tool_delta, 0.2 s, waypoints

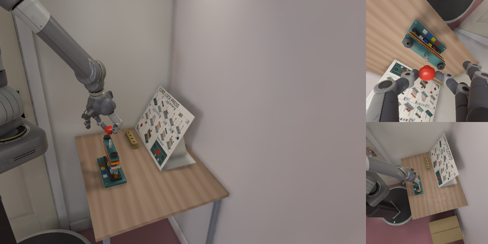R -277 522 904, 10 96 28, -90 -3 43, 35, tips 0 -30 175, 30 94 176, 0 28 177, -30 97 176. Base. Camera 1543, 4 46 89, 100 -9 0

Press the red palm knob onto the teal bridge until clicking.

R504499513500499500485t500529489i500500500m500456479r500501500 B500500500
